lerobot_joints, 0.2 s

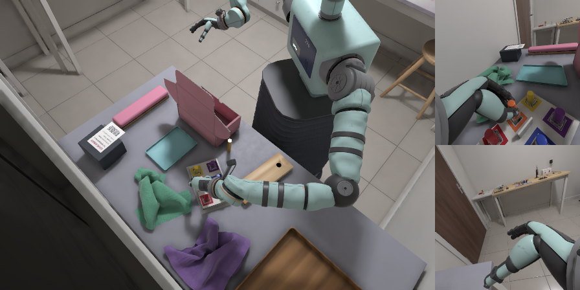R joints -66 132 41 144 43 -98 -117, 413 -333 155, 81 24 -54, 17 -97 -18, 81, tips 13 -10 103, 18 89 104, 3 90 105. L joints 37 70 -35 91 112 -49 21, 537 296 74, -12 -50 -86, -98 22 1, 10, tips 13 -27 104, 18 -50 105, 4 -50 105. Torso joints 220. Base. Camera 607 702 988, -15 -49 -86, -97 25 3
{"right_j1.pos": -66.2, "right_j2.pos": 131.5, "right_j3.pos": 40.6, "right_j4.pos": 144.0, "right_j5.pos": 42.8, "right_j6.pos": -98.1, "right_j7.pos": -116.9, "right_grip.pos": 100, "right_thumb_x.pos": 12.6, "right_thumb_y.pos": -10.3, "right_thumb_z.pos": 103.3, "right_index_x.pos": 17.8, "right_index_y.pos": 89.0, "right_index_z.pos": 104.3, "right_middle_x.pos": 3.4, "right_middle_y.pos": 89.6, "right_middle_z.pos": 105.3, "left_j1.pos": 36.8, "left_j2.pos": 69.6, "left_j3.pos": -35.4, "left_j4.pos": 90.9, "left_j5.pos": 111.9, "left_j6.pos": -49.1, "left_j7.pos": 20.9, "left_grip.pos": 13, "left_thumb_x.pos": 12.8, "left_thumb_y.pos": -26.8, "left_thumb_z.pos": 104.5, "left_index_x.pos": 18.1, "left_index_y.pos": -49.6, "left_index_z.pos": 105.4, "left_middle_x.pos": 3.7, "left_middle_y.pos": -49.5, "left_middle_z.pos": 105.0, "t1.pos": 220.4, "forward.pos": 0.0, "left.pos": 0.0, "turn_left.pos": 0.0}

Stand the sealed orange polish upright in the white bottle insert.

{"right_j1.pos": -66.2, "right_j2.pos": 131.5, "right_j3.pos": 40.6, "right_j4.pos": 144.0, "right_j5.pos": 42.8, "right_j6.pos": -98.1, "right_j7.pos": -116.9, "right_grip.pos": 100, "right_thumb_x.pos": 12.6, "right_thumb_y.pos": -10.3, "right_thumb_z.pos": 103.3, "right_index_x.pos": 17.8, "right_index_y.pos": 89.0, "right_index_z.pos": 104.3, "right_middle_x.pos": 3.4, "right_middle_y.pos": 89.6, "right_middle_z.pos": 105.3, "left_j1.pos": 37.3, "left_j2.pos": 68.8, "left_j3.pos": -35.8, "left_j4.pos": 89.5, "left_j5.pos": 112.8, "left_j6.pos": -50.5, "left_j7.pos": 20.5, "left_grip.pos": 0, "left_thumb_x.pos": 13.0, "left_thumb_y.pos": -33.3, "left_thumb_z.pos": 102.9, "left_index_x.pos": 17.6, "left_index_y.pos": -45.0, "left_index_z.pos": 104.0, "left_middle_x.pos": 3.0, "left_middle_y.pos": -47.6, "left_middle_z.pos": 103.9, "t1.pos": 220.4, "forward.pos": 0.1, "left.pos": 0.0, "turn_left.pos": 0.0}
